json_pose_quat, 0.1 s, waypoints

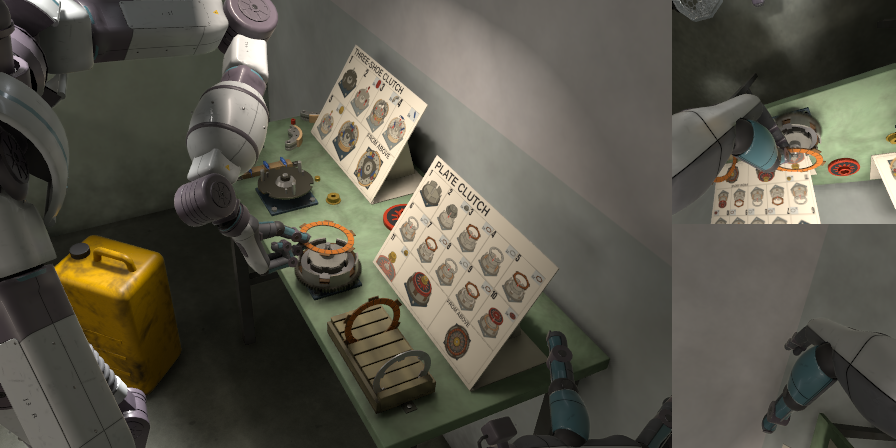R 700 -599 1231, 66 74 11, 74 -62 -24, 119, tips 21 -14 152, 30 130 154, 6 130 155. L 482 54 961, 93 27 -25, 16 30 94, 0, tips 21 -51 152, 25 -66 154, 9 -55 79. Camera 264 -1004 1827, 21 77 -61, 96 -26 0
{"right": {"position": [0.700, -0.599, 1.231], "rotation": [0.386, -0.638, -0.198, -0.636], "gripper": 0.119, "thumb": [0.021, -0.014, 0.152], "index": [0.030, 0.130, 0.154], "middle": [0.006, 0.130, 0.155]}, "left": {"position": [0.482, 0.054, 0.961], "rotation": [0.424, 0.393, 0.685, 0.444], "gripper": 0.000, "thumb": [0.021, -0.051, 0.152], "index": [0.025, -0.066, 0.154], "middle": [0.009, -0.055, 0.079]}}

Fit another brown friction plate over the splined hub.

{"right": {"position": [0.700, -0.600, 1.232]}, "left": {"position": [0.481, 0.054, 0.957], "rotation": [0.424, 0.392, 0.686, 0.442], "thumb": [0.026, -0.067, 0.146], "index": [0.028, -0.049, 0.147], "middle": [0.009, -0.056, 0.077]}}
